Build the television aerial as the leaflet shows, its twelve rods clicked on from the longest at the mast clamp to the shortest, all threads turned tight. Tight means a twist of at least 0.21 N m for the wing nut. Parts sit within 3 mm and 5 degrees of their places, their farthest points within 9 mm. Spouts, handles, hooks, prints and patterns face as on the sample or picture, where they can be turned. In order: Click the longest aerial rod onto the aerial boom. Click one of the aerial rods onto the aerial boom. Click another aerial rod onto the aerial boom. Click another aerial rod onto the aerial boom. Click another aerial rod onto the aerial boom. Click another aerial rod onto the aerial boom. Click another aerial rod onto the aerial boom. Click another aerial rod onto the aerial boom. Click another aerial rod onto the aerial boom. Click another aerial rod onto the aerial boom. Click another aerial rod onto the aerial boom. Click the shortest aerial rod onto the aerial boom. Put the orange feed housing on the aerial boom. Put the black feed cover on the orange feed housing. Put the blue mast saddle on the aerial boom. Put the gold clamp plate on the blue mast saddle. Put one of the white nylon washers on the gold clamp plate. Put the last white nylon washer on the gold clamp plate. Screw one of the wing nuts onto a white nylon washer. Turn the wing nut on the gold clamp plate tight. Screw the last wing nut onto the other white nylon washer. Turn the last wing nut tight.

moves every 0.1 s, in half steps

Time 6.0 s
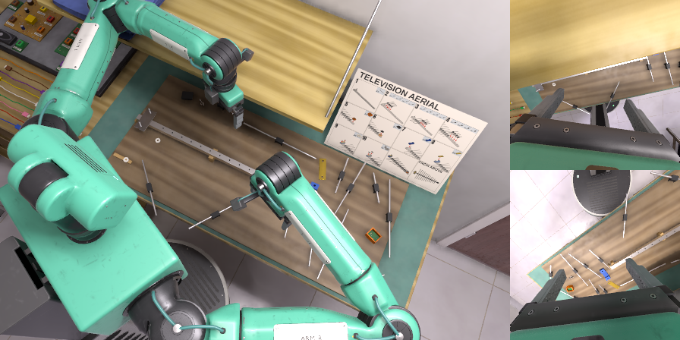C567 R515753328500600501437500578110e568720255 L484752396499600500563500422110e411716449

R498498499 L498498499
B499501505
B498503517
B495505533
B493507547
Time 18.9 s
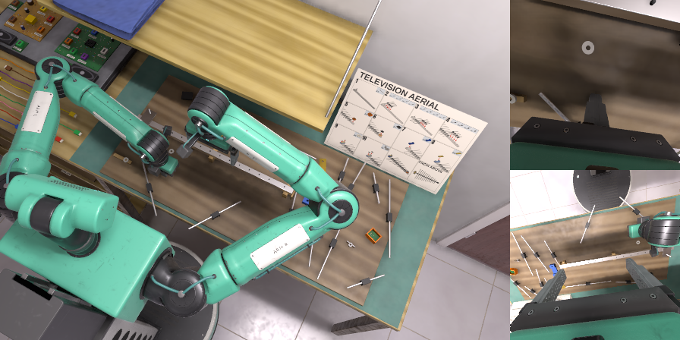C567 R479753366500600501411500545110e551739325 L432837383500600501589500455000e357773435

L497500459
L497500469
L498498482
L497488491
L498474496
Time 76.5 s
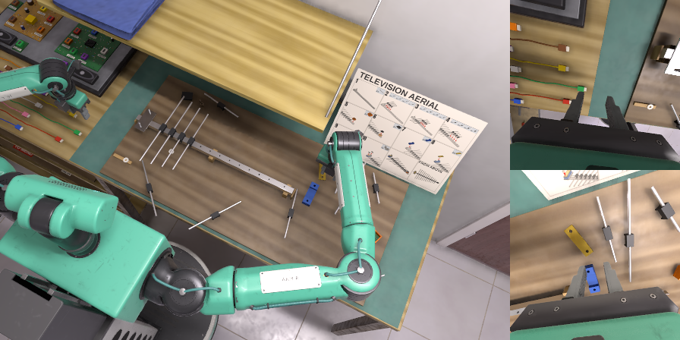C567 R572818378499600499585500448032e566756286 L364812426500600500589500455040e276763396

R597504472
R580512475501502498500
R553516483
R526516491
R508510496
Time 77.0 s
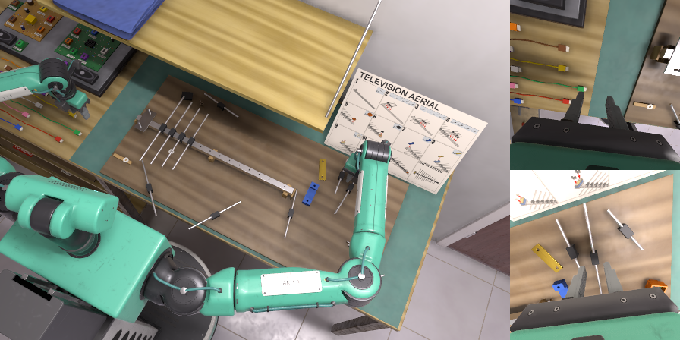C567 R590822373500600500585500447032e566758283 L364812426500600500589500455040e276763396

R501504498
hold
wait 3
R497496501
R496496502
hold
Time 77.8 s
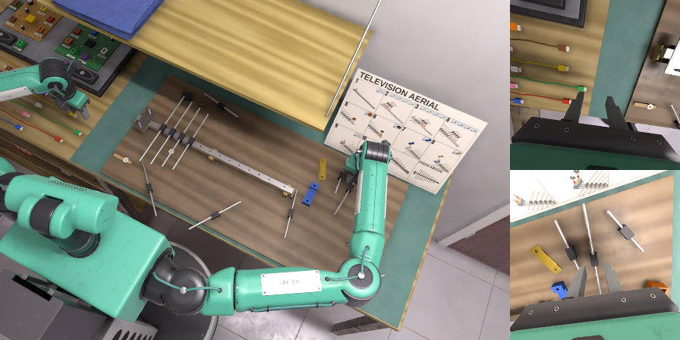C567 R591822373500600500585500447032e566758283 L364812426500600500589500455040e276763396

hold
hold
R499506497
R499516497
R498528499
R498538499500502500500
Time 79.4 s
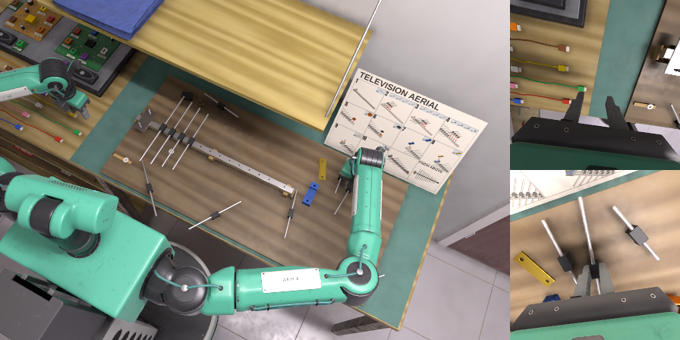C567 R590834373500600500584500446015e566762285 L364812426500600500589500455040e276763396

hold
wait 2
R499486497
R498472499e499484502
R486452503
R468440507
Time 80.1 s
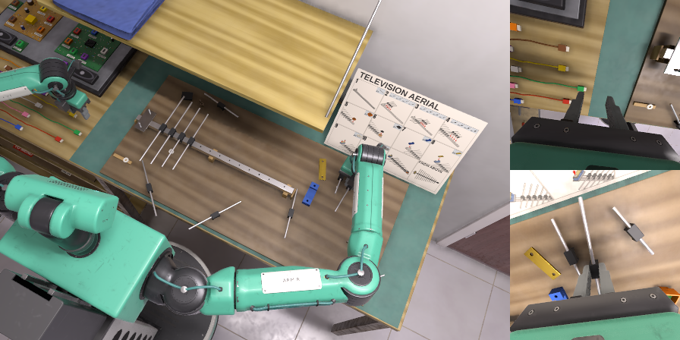C567 R588827374500600500584500446015e566759284 L364812426500600500589500455040e276763396

R439444514496498502500
R412456522495498504500
R397472526493498503500
R391484528493498503500
R391492528495498504500e494486544
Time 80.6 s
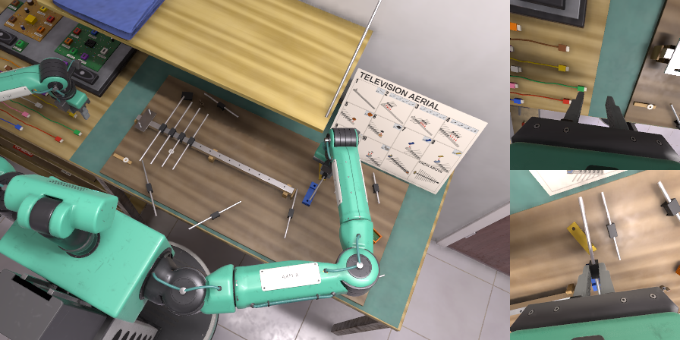C567 R564819380498600495585499448015e566756289 L364812426500600500589500455040e276763396

R391496528495498504500
R393498529495496504500
R391500528495496504500
R393498526495498504500
R393498526495498504500
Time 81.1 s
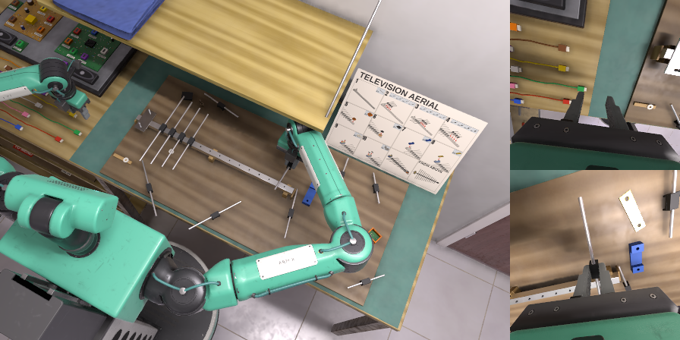C567 R535818388495599490586499450015e563754303 L364812426500600500589500455040e276763396

R393498529495498504500
R393498529496498502500e475492572
R394498527496498502500e471492575
R393498526495498504500e467496577
R393498526497498505500e464498574
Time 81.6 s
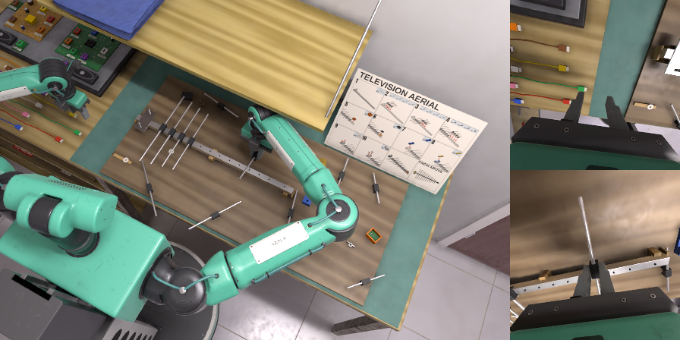C567 R507818396493599486587499452015e556753321 L364812426500600500589500455040e276763396

R394498527497498505500
R394498527495498504500
R394498527495498504500
R401500524496498502500
R409500523498498503500
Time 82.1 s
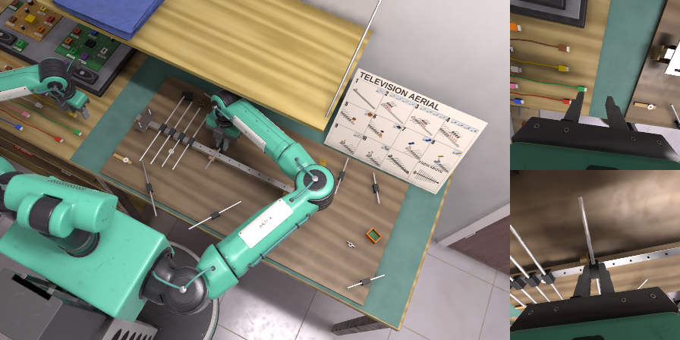C567 R479819403491598481588499453015e544753341 L364812426500600500589500455040e276763396

R422500519498498503500
R434502515498498503500
R448504513
R462506510499500502500
R478508504
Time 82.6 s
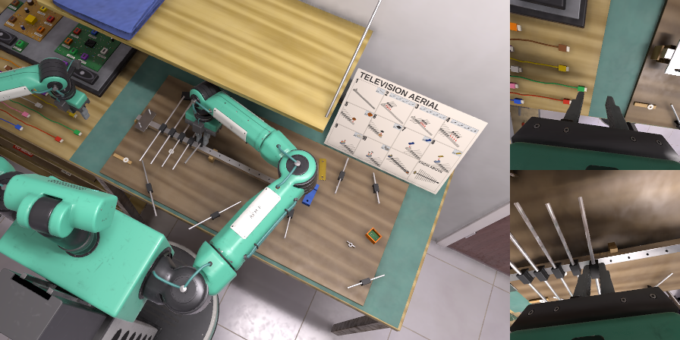C567 R464820408489597479589500454015e534755352 L364812426500600500589500455040e276763396

R491510499
R499506497
hold
hold
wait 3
R503498495
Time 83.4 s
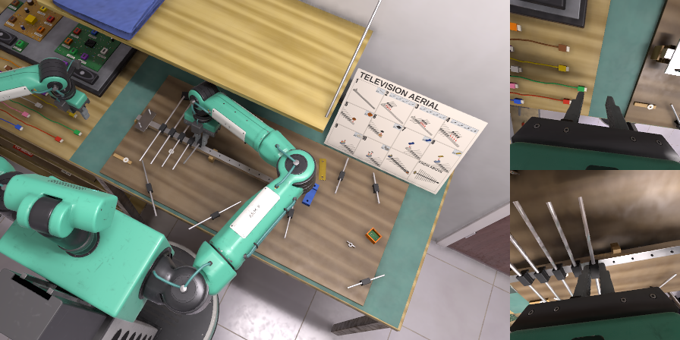C567 R464821408489597479589500454015e533756353 L364812426500600500589500455040e276763396

hold
hold
hold
R499510497500498500500
R499518497
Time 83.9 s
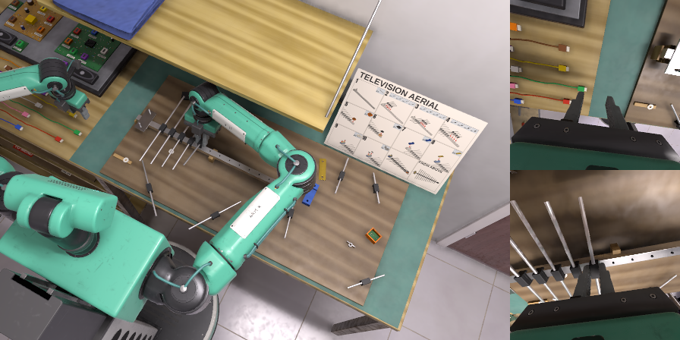C567 R464823407489597479589500455015e533756352 L364812426500600500589500455040e276763396

R497514491
R496504485503500499500
R496500488513500495500
R497500493522500489500e505476493
R499502494526500486500
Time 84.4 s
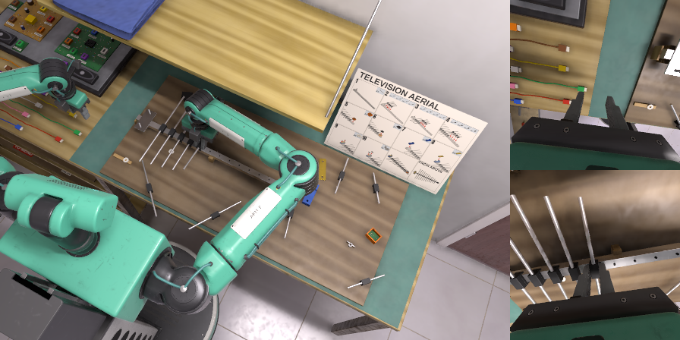C567 R463824406495599490589500455015e534755351 L364812426500600500589500455040e276763396

R501504496525500488500
R502510497515500493500
R503518499505500496500
R503524499
R503532499500500500500
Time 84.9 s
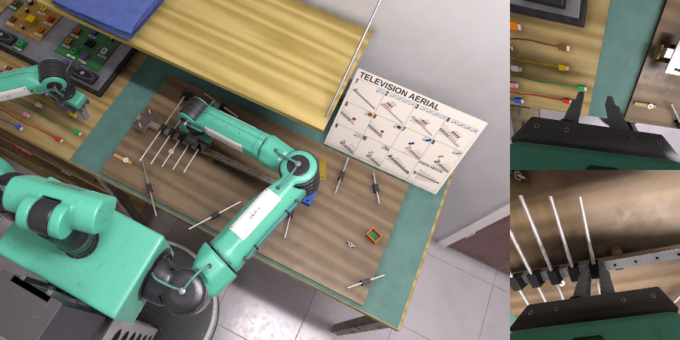C567 R463825406500600500589500455015e535752351 L364812425500600500589500455040e276763396

hold
hold
R504518498
R504506498
R504498498
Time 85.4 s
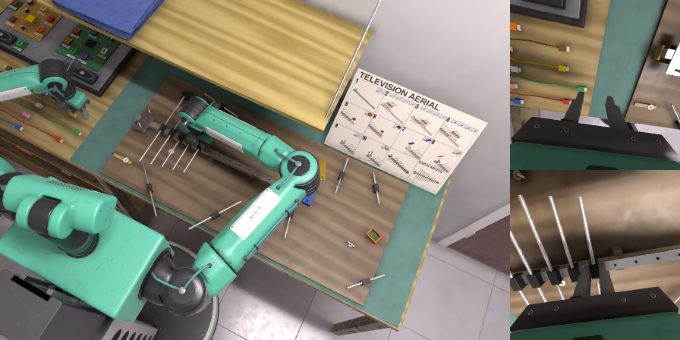C567 R463825406500600500589500455015e535752350 L364813426500600500589500455040e276763396

R504490498
hold
R501490498
hold
hold
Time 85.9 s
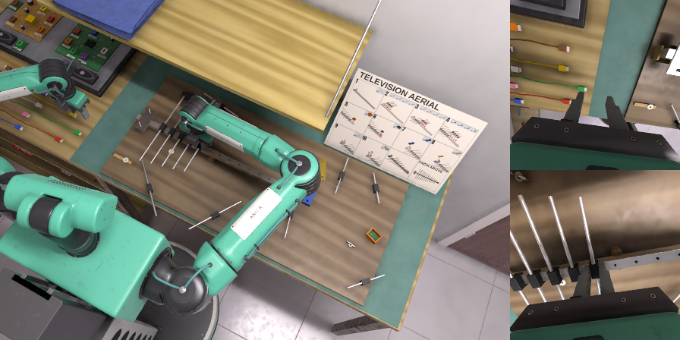C567 R463825406500600500589500455015e535752350 L364812426500600500589500455040e276763396

hold
R502502497
R502506497501500498511
hold
R501502498
hold
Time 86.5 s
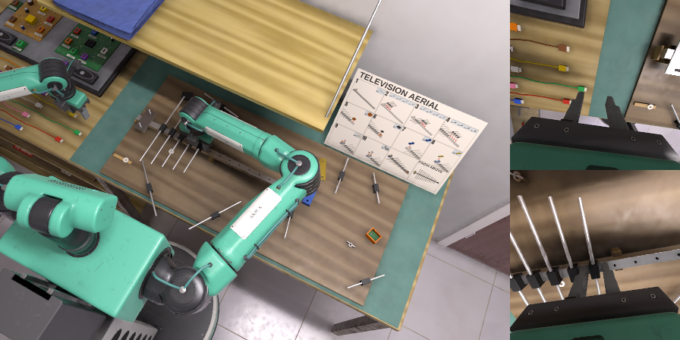C567 R463826406500600500589500455026e535752350 L364812426500600500589500455040e276763396

R499498497
R501488496
R497476493500498500500
R480468479500488500500
R460468463499478502506
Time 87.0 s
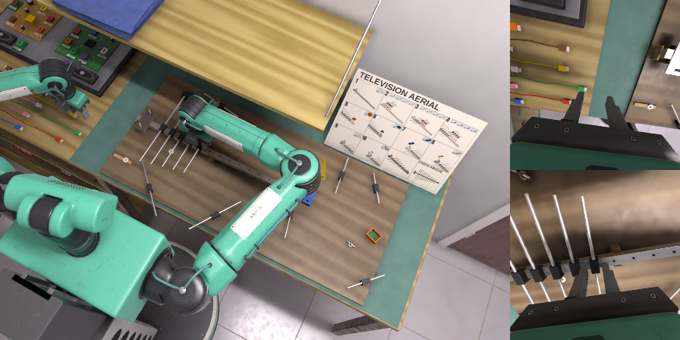C567 R462822405500600500591500458026e535750350 L364812426500600500589500455040e276763396

R445474450499470502500
R437484443500464500500e479486517
R434492438500462500500e474488521
R432496436500460500500 Le502496504
R433498439500462500500
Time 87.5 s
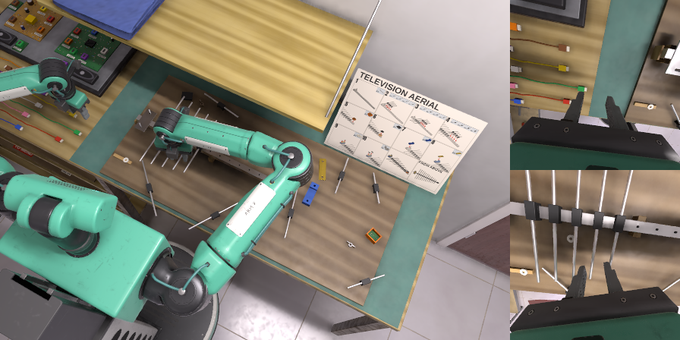C567 R445818390500600500599500489032e529747355 L364812426500600500589500455040e276763396

R433498439501462503500
R434502438499462502500
R435504439500462500500
R441508445500466500500
R450510453499472502500
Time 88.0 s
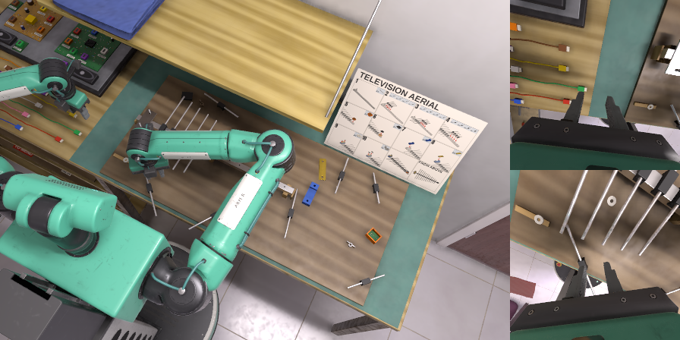C567 R427819375500600500597500523032e517747363 L364812426500600500589500455040e276762396

R465514466499480502500
R480514479500488500500
R492508490
hold
hold
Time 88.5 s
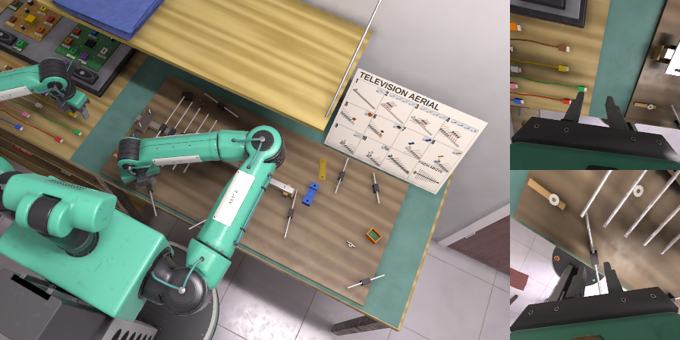C567 R422822370500600500594500533032e512749366 L364812426500600500589500455040e276762396

R501508498
R501516498
R500530500
R500538500
R498538499
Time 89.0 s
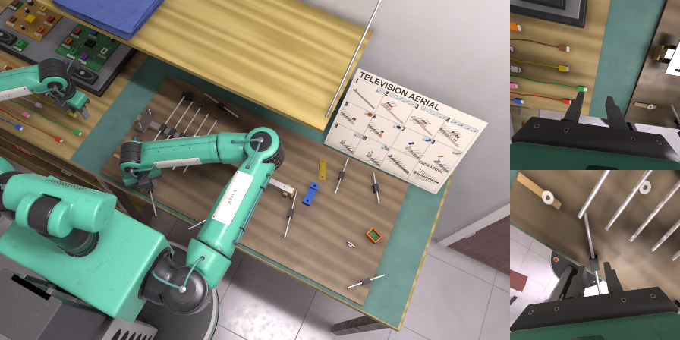C567 R422829371500600500594500533032e512752367 L364812426500600500589500455040e276762396

R498532499
R501522498
R502514497
hold
hold
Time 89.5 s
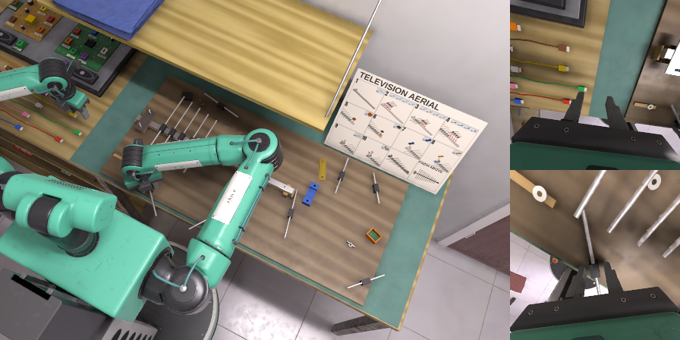C567 R422834371500600500594500533032e511756368 L364812426500600500589500455040e276762396

R501498498502502501468
hold
R499498497500500500500
hold
hold
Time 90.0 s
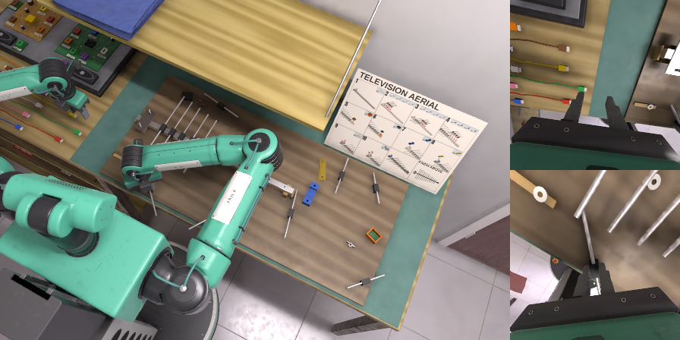C567 R422834371500600500595500533015e511756368 L364812426500600500589500455040e276762396

R501500498
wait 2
R501496498
R499492497
R495488494
R486486488
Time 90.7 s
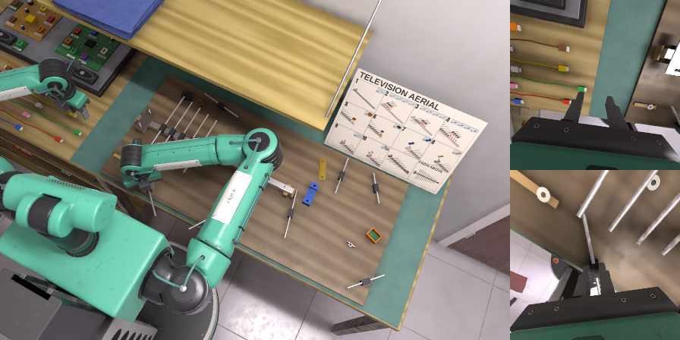C567 R421832370500600500595500533015e511755368 L364812426500600500589500455040e276762396

R481480485
R481472485
R489458488
R499444494e505464493
R514436505499506502500
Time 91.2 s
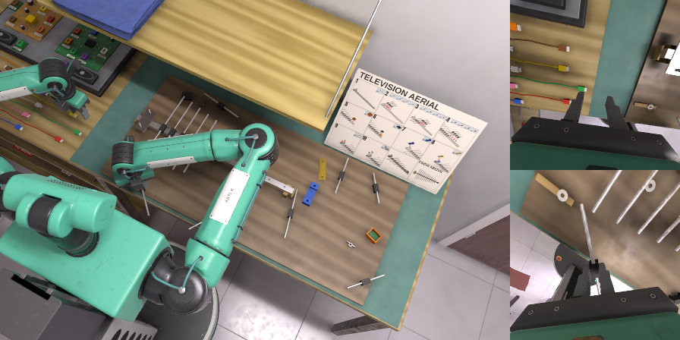C567 R418822368500600500595500532015e508750368 L364812426500600500589500455040e276763396

R527436514496512502500
R548454528493520503500
R567478541493526503500
R578492549491532503500
R584498550489536502500
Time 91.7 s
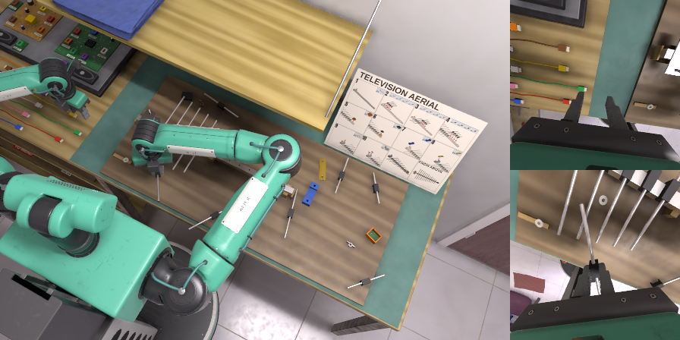C567 R434814378496600493599504510015e523747359 L364812426500600500589500455040e276763396

R588500553489538502500
R589500554490536500500
R591498555488536499500
R588498555488536499500
R585498553488536499500
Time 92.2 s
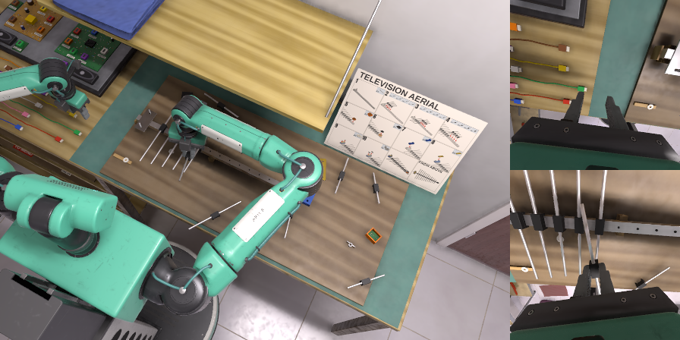C567 R457814393492598484597504475015e536750349 L364812426500600500589500455040e276763396

R578500549489534498500
R568506542492528497500e510500490
R556516531492522497500
R537526520494514498500
R518534510498508499500
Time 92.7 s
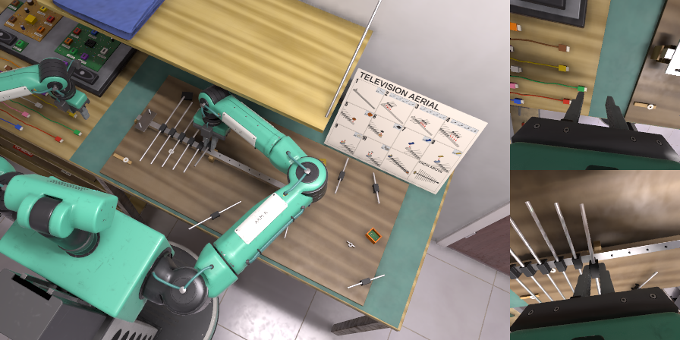C567 R472818403489597478590500456015e539752346 L364812426500600500589500455040e276763396

R506528502
R503516499
R499506497500500500500
hold
hold
R502498497
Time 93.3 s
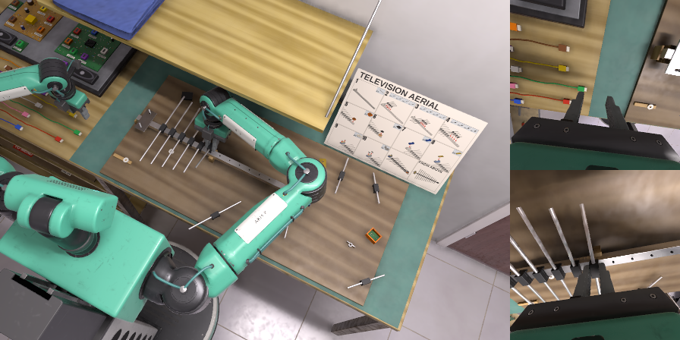C567 R472822403489597479589500455015e539755346 L364812426500600500589500455040e276763396

R502500497
R501506498
R499514497
R496512492
R495504487503500499500
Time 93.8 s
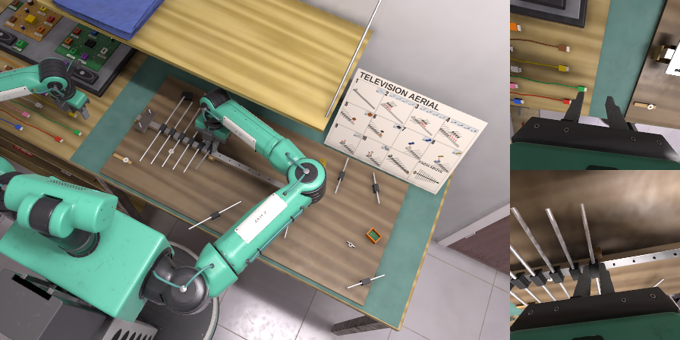C567 R472824403489597479589500455015e539756346 L364812426500600500589500455040e276763396

R496500488513500495500
R498500492522500489500
R499502494526500486500
R501504496523500487500
R501510498515500493500
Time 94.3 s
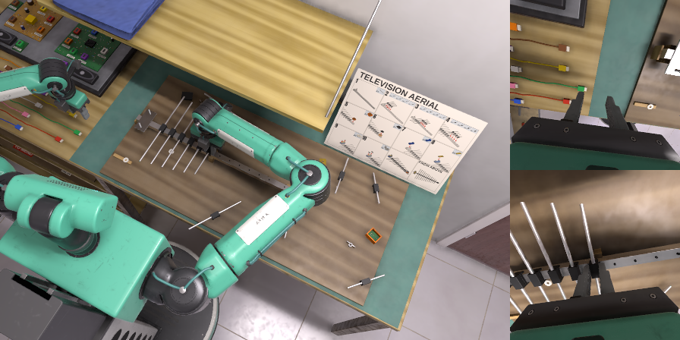C567 R471825402499600498589500455015e541752344 L364812426500600500589500455040e276763396

R501518498
R501526498
R501532498500500500500
R501532498
hold
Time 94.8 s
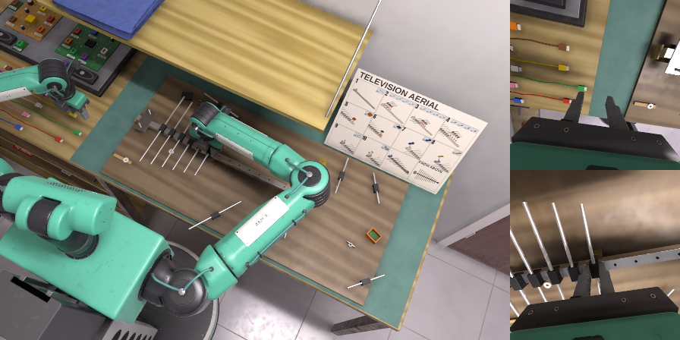C567 R471825402500600501589500455015e541753344 L364812425500600500589500455040e276763396

R503520499
R503506499
R503498499
R501492498
R502490497
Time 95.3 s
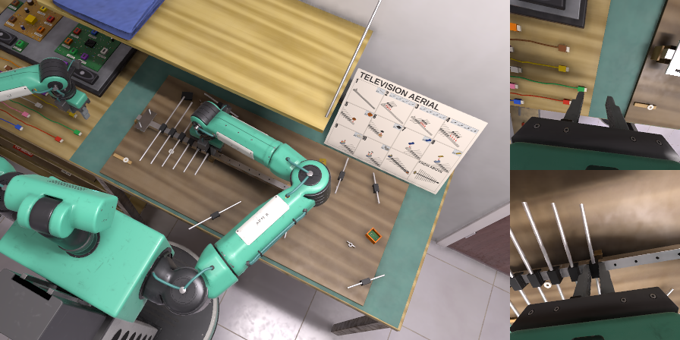C567 R471825402499600499589500455015e541753344 L364813426500600500589500455040e276763396

hold
hold
hold
R501500498
R501506498501500498511
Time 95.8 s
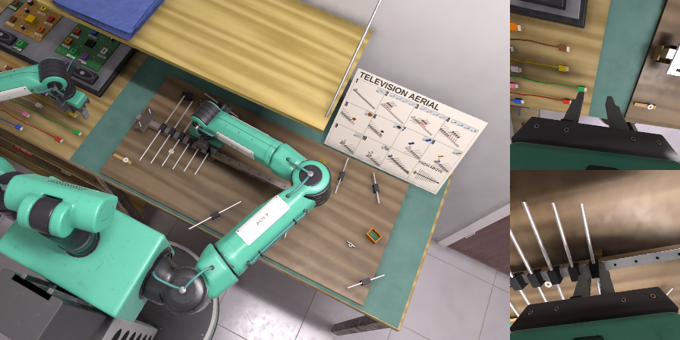C567 R471825402499600500589501455015e542752343 L364812426500600500589500455040e276763396

hold
R501502496
hold
R499498497
R499488497
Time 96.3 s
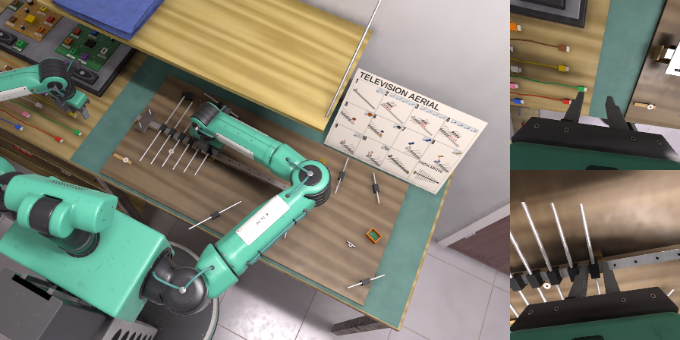C567 R471825402500600500589500455026e542752344 L364812426500600500589500455040e276763396

R501474491500502500500
R505466467500508500500
R507464440500518500506
R511474410500526500500e534476450
R513488393500532500500e538482441
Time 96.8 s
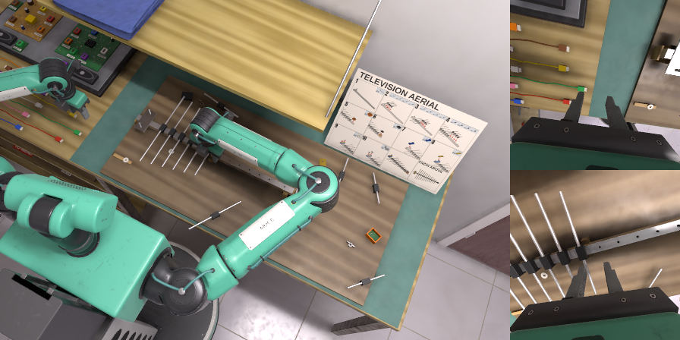C567 R473818391500600500583500445032e546748336 L364812426500600500589500455040e276763396

R513496385499534502500e540490435
R513500383499536502500
R514498384498536499500
R513500385498534499500
R511506396498530499500
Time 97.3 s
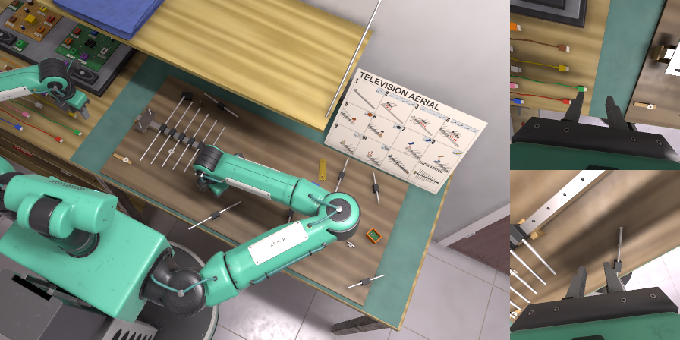C567 R476818361500600501562501421032e557746318 L364812426500600500589500455040e276763396

R509512412499526502500
R508518442499518502500
R504520469
R501512488498502499500
hold
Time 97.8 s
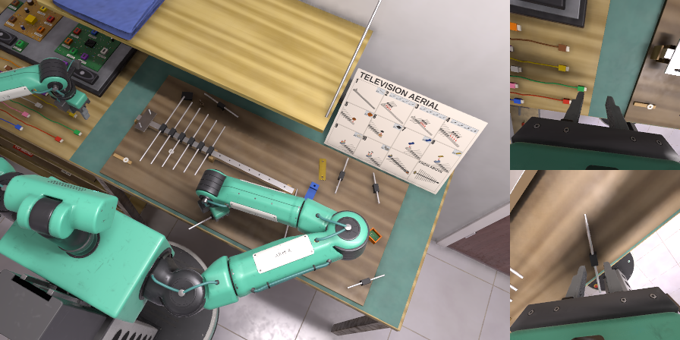C567 R478822347499600500550500414032e560750310 L364812426500600500589500455040e276763396

hold
hold
R499508497e497498505
R500518500
R499530502
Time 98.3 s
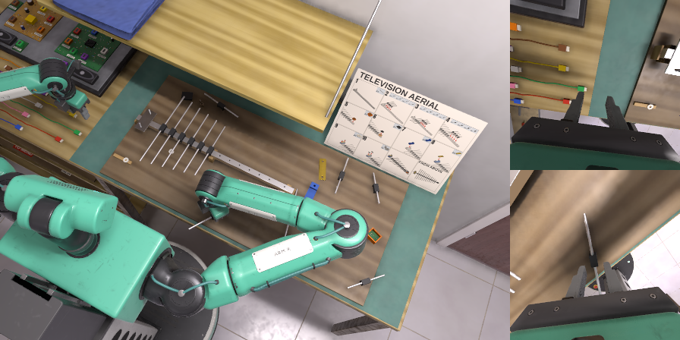C567 R477824348500600500551500414032e560750311 L364812426500600500589500455040e276763396

R497538501
R498540499
R500534500
R501522498
R499512497
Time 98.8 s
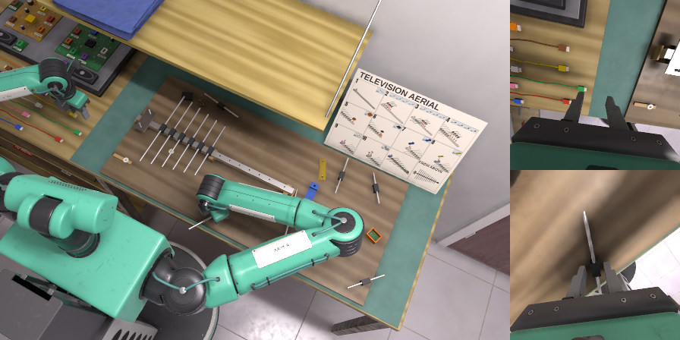C567 R477833348500600500550500414032e560756313 L364812426500600500589500455040e276763396

hold
hold
R501500498500500500468
hold
hold
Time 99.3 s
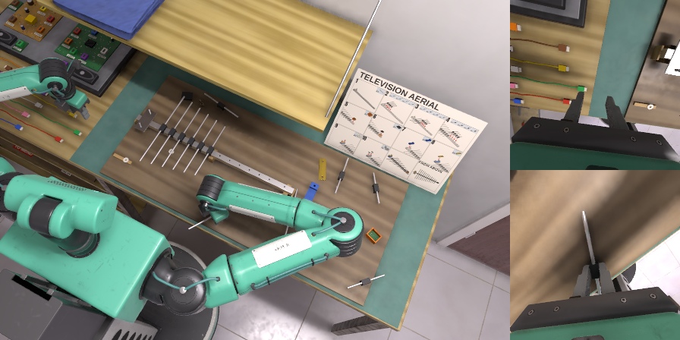C567 R477834348500600500550500414015e560756313 L364812426500600500589500455040e276763396

R499498497
hold
hold
R499490497
R500476500
R500458507500498500500e499470497
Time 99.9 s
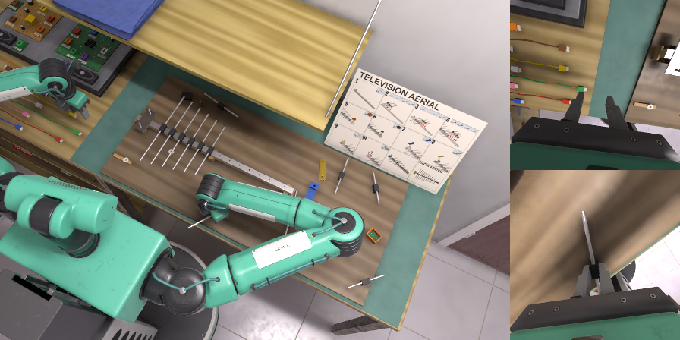C567 R477830348500600500551500414015e560755313 L364812426500600500589500455040e276763396

R502446518499494502500e497462498
R504446547495484504500e489466512
R507456575491476506500e485478529
R507470592490470508500e481490542
R507482597490468508500e475500554
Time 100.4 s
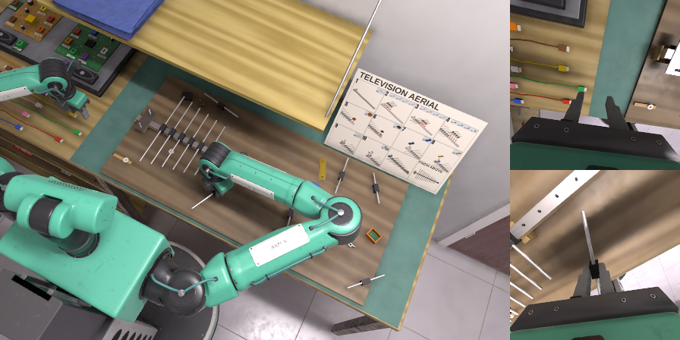C567 R478819366496600492566497425015e557748318 L364812426500600500589500455040e276763396

R507492597492468509500e473508557
R506498594492468509500e473512557
R506500587493472510500e469514556
R505502578493474510500 Le502496504
R505502567494478508500
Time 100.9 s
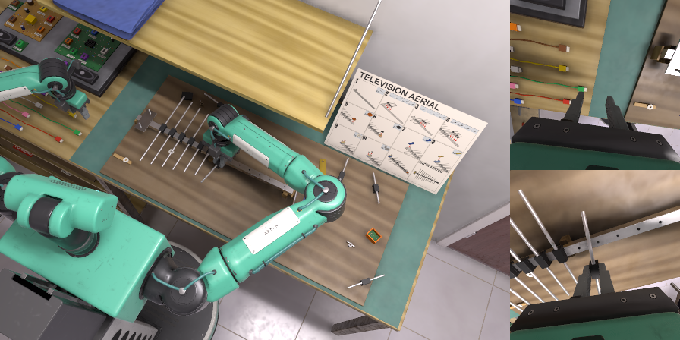C567 R480819390491598482584498446015e549750333 L364812426500600500589500455040e276763396

R505504557497482508500
R504506544498486506500
R505506532499488504500
R503508517
R502508504500498500500
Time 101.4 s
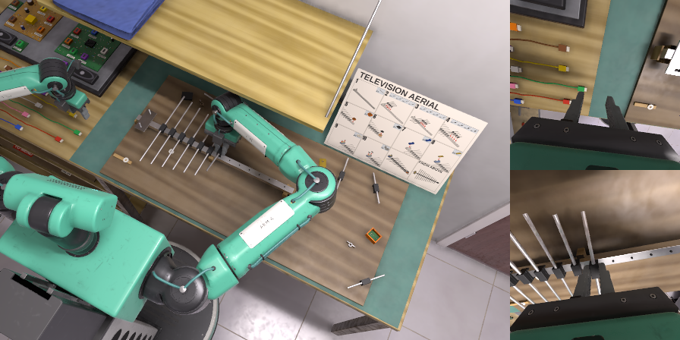C567 R480821399489597479589500455015e545753340 L364812426500600500589500455040e276762396

hold
hold
R499500497
hold
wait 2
R501508498
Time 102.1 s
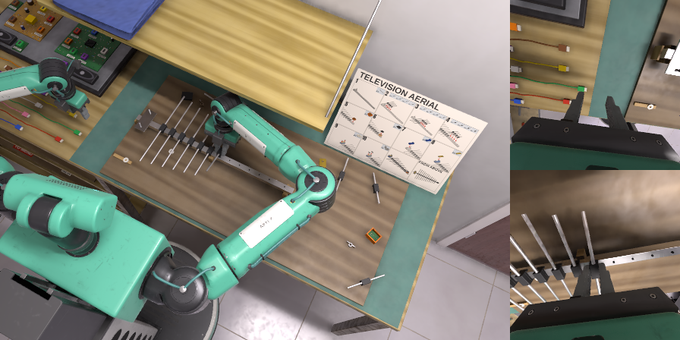C567 R480822399489597479589500455015e545754340 L364812426500600500589500455040e276762396

R501516498
R498512492
R495504487503500499500
R495500489512500493500
R497500493522500489500
